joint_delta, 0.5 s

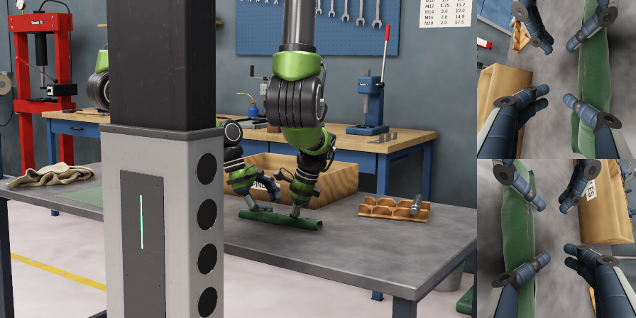R joints -21 -21 95 19 -69 -5, 373 -44 46, 61 45 -65, 72 3 69, 20, tips 0 -18 144, 12 20 147, -12 19 147. L joints -23 -22 96 18 -66 2, 369 47 46, 64 -40 -65, -72 -3 -69, 21, tips 0 19 145, 12 -19 147, -12 -20 146. Torso joints 840. Base. Camera -1011 -862 458, 79 59 -17, 60 -80 0

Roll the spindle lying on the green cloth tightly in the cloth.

R521538465500493481509t500490502i500500500m500500500 L524536467501491478508t500508502i500500500m500500501 B500500500
